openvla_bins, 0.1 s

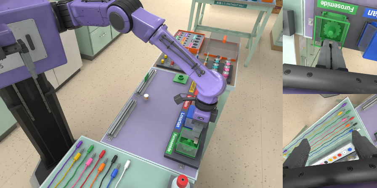R -315 -32 470, 0 74 68, 76 -44 48, 94. L 199 139 712, -6 82 58, 40 -51 76, 7. Base. Camera 704, 0 -74 -68

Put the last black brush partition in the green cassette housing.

128 128 128 128 128 128 255 127 132 130 134 129 126 0 128 128 128
